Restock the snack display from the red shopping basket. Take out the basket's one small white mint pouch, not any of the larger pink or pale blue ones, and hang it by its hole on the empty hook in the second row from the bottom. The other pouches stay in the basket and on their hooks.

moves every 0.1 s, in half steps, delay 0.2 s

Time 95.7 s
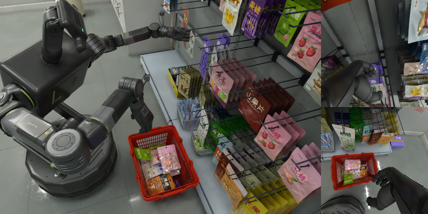C547 R474683405461588527579548461045t515517625i521576625m504577625r487577621l472579609e435626332 L537647540551467421415468458050t515486624i521421625m504421625r488420622l472419609e417671547

L426504500e436508489
L416502492
L409502488
L408502485
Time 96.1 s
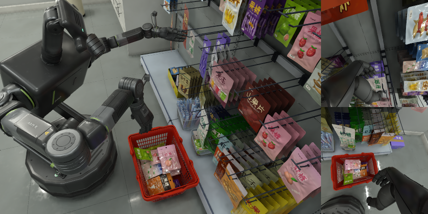C547 R474683405460588527579548461045t515517625i521576625m504577625r487577621l472579609e435627332 L522649542551467421415468458050t515486624i521421625m504421625r488420622l472419609e403673544

L416502486
L432500489
L456498493
L478498497
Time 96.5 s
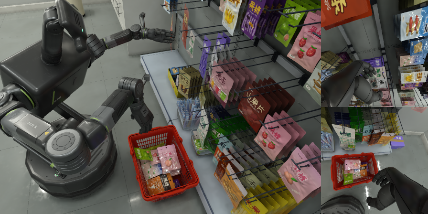C547 R474683405461588527579548461045t515517625i521576625m504577625r487577621l472579609e435627332 L506650539552467421415468458050t515486624i521421625m504421625r488420621l472419609e389676538

hold
hold
hold
hold
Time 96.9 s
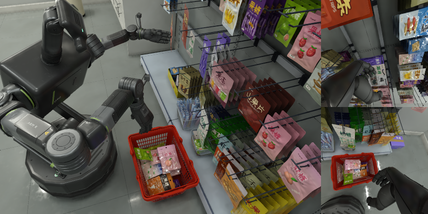C547 R474683405461588527579548461045t515517625i521576625m504577625r487577621l472579609e435627332 L503650539551467421415468458050t515486624i521421625m504421625r488420621l472419609e387676537

hold
hold
hold
hold
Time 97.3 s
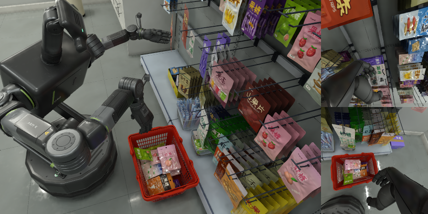C547 R474683405461588527579548461045t515517625i521576625m504577625r487577621l472579609e435627332 L504650539551467421415468458050t515486624i521421625m504421625r488420622l472419609e387676537

hold
hold
hold
hold
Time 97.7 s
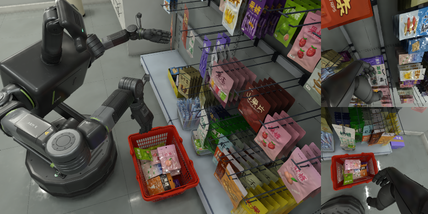C547 R474683405461588527579548461045t515517625i521576625m504577625r487577621l472579609e435627332 L504650539551467421415468458050t515486624i521421625m504421625r488420622l472419609e387676537

hold
hold
